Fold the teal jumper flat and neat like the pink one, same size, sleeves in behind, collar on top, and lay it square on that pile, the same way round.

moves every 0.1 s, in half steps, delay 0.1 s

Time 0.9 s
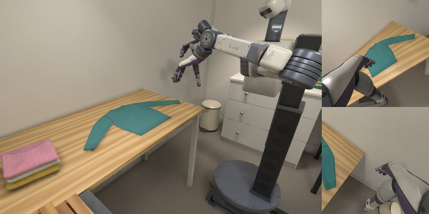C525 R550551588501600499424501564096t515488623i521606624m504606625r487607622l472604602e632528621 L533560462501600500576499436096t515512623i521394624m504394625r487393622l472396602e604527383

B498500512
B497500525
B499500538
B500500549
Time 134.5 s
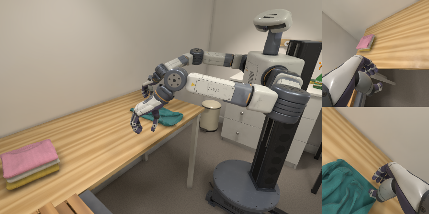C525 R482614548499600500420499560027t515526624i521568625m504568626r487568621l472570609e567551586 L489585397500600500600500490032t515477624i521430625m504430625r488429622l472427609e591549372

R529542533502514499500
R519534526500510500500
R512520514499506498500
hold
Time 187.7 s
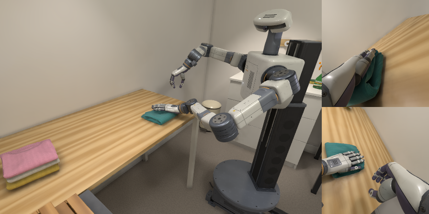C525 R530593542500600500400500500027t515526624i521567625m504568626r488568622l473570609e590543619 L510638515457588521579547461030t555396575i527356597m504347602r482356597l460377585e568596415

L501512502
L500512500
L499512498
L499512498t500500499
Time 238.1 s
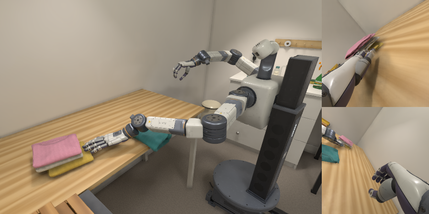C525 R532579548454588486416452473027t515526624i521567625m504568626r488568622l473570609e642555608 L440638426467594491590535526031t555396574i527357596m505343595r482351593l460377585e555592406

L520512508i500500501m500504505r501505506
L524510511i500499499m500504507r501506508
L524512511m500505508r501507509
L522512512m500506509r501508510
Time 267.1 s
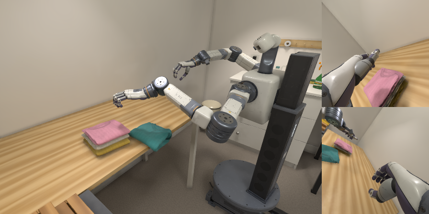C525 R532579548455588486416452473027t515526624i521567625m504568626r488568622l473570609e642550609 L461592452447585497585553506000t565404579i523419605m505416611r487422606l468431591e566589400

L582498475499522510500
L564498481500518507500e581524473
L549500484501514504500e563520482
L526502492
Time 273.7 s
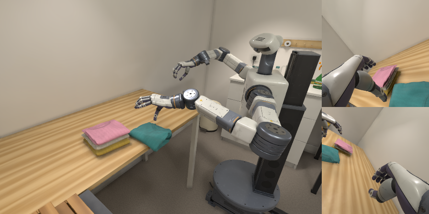C525 R531579547454588486417452473027t515526624i521567625m504568626r488568622l473570609e625553627 L490593443437576514574565485090t515505624i521401625m504399625r487400622l473404606e599584371

L571522470505528516500t500491502i500507501m500504500e613516478
L567526470504528514500t500505498i500497499m500501500e605516488
L559528470506526513500t499500500i500501500m500502500
L556534472505522511500t500507498i500495499m500499500
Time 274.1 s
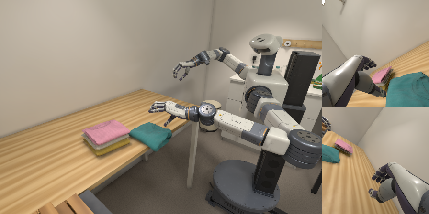C525 R531579547454588486417452473027t515526624i521567625m504568626r488568622l473570609e626553627 L505597437432568529562574473081t515500626i521405626m504402625r487401622l473404606e621587368

L552550473504518509500t500504499
L546562475506516508500
L538566477506516506500
L530564480503514505500
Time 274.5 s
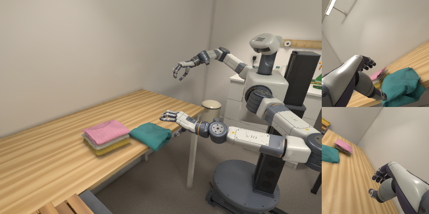C525 R531579548454588486417452473027t515526624i521567625m504568626r488568622l473570609e626553627 L515608432432561541552579468088t515505625i521402625m504401625r487401622l473403606e635593370

L522556486502510503500
L515544490502508503500
L507524493
hold
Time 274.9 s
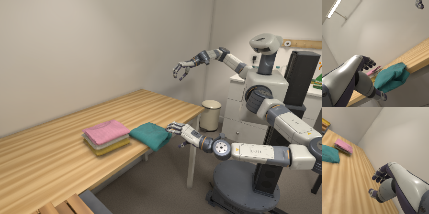C525 R531579548454588486417452473027t515526624i521567625m504568626r488568622l473570609e626553627 L520619429433558547547582466089t515505625i521402625m504401625r487401622l473403606e637596370

hold
hold
Le494490499
Le493482497
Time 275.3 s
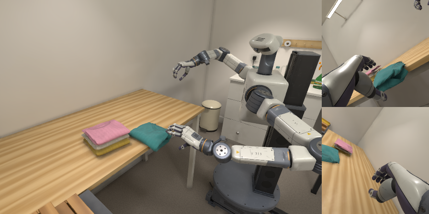C525 R531579548454588486417452473027t515526624i521567625m504568626r488568622l473570609e625553627 L520619429434558547547581466089t515505625i521402625m504401625r487401622l473403606e637595370

Le492474496
Le489470495
Le488472496
Le488470496
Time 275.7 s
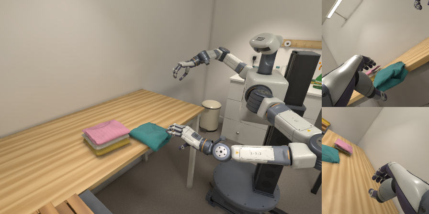C525 R531579547454588486416452473027t515526624i521567625m504568626r488568622l473570609e625553627 L520619429434558547547581466089t515505625i521402625m504401625r487401622l473403606e635589369

Le488466496
Le485466496
Le483464499
Le483466499
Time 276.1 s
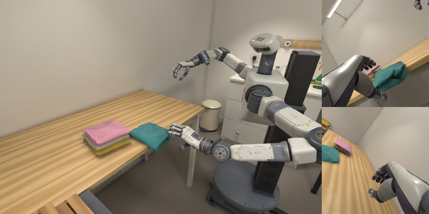C525 R531579548454588486417452473027t515526624i521567625m504568626r488568622l473570609e625553627 L520619429434558547547581466089t515505625i521402625m504401625r487401622l473403606e632581369

Le483462499
Le481462500
Le479460502
Le478458503
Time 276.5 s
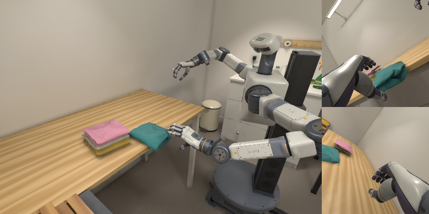C525 R531579548454588486416452473027t515526624i521567625m504568626r488568622l473570609e625553627 L520619429434558547547581466089t515505625i521402625m504401625r487401622l473403606e628573369

Le474460505
Le473462506
Le476462507
L500500500e472462509
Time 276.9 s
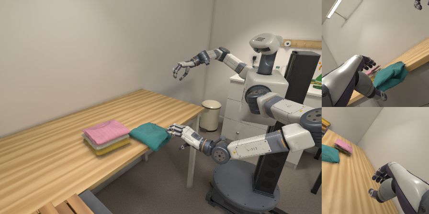C525 R531579548454588486417452473027t515526624i521567625m504568626r488568622l473570609e625553627 L520619429434558547547581466089t515505625i521402625m504401625r487401622l473403606e622564370

Le471464510
Le469464511
Le470464513
Le468466514
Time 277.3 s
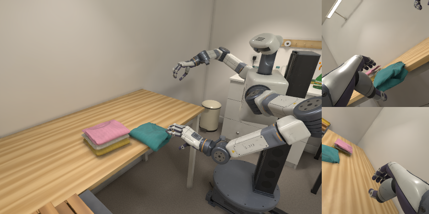C525 R531579547454588486417452473027t515526624i521567625m504568626r488568622l473570609e625553627 L520619429434558547547581466089t515505625i521402625m504401625r487401622l473403606e616556372

L498502501t500506499i500494499m500494500r500494500l499493497e468470514
L497510502503502505500t500508498i500493499m500492500r500493500e466492506
L496520505508502509500m500494500r500493500l499493496e466518499
L491530508511502512500l500496498
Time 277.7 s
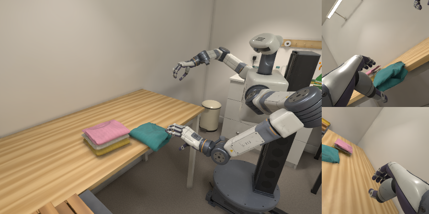C525 R531579548454588486417452473027t515526624i521567625m504568626r488568622l473570609e625553627 L520620429433556549545583467096t515511623i521395624m504395625r487395622l472399604e609555374

L486534512513502516500t500501500
L481532515515504519500
L476530518515504519500
L471524524513502516500
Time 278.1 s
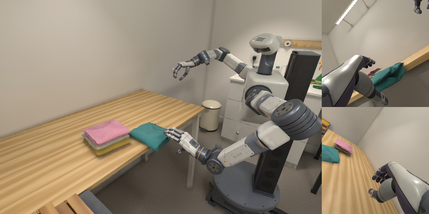C525 R531579547454588486417452473027t515526624i521567625m504568626r488568622l473570609e626553627 L516626432428542555534591475096t515513623i521394624m504394625r487393622l472396602e599568372

L468516528508502512500
L467510529506502508500
L466506528503502505500
L469502525
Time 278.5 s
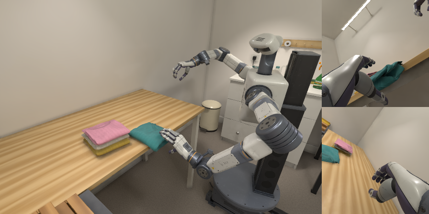C525 R531579548454588486417452473027t515526624i521567625m504568626r488568622l473570609e626553627 L509629438426533559526595480096t515513623i521394624m504394625r487393622l472396602e592578373

L473498525
L479498519
L483498514
L490500507
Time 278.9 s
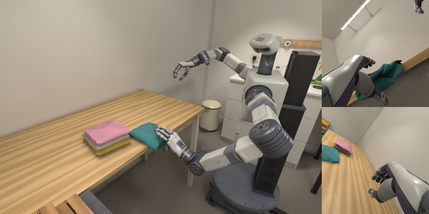C525 R531579548454588486417452473027t515526624i521567625m504568626r488568622l473570609e626553627 L503629443426532559525595480096t515513623i521394624m504394625r487393622l472396602e589581374

hold
hold
L503500501501500502500t500495501i500508501m500505500r500505500l500503502
Li500509501
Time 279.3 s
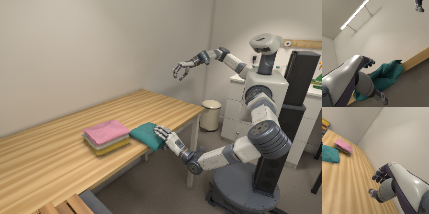C525 R531579547454588486417452473027t515526624i521567625m504568626r488568622l473570609e626553627 L503629444426532559525595480096t515511623i521397625m504395625r487394622l472396603e589582374

L500500500t500493501m500505500l500503502
Lt500493501i500505500m500505500r500504500l500504502
Lt500494500i500505500m500505500r500504500
L502500499t500495500i500506500m500505500r500504500l500503501
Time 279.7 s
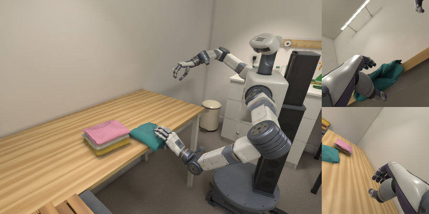C525 R531579548454588486417452473027t515526624i521567625m504568626r488568622l473570609e626553627 L503629444426531559525595481083t515502625i521406625m504402625r487400622l472401605e589582374

Lt500496500i500505500m500505500r500504500
L502500499t500495500i500506500m500505500r500504500
L502498499t500495500i500506500m500505500r500504500l500509504
L503498498t500495500i500505500m500505500r500504500l500515504
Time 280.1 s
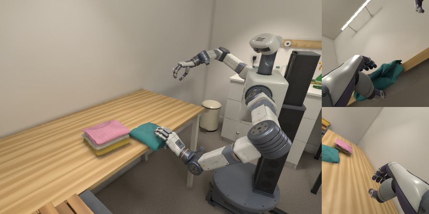C525 R531579548454588486417452473027t515526624i521567625m504568626r488568622l473570609e626553627 L503629443426531559525595481071t515497624i521414625m504408625r488405622l472404607e589581374

Lt500495500i500505500m500505500r500504500l501512503
Lt500495500i500505500m500505500r500504500
L501500497t500496500i500505500m500505500r500504500l500503499
Lt500496500i500505500m500505500r500504500
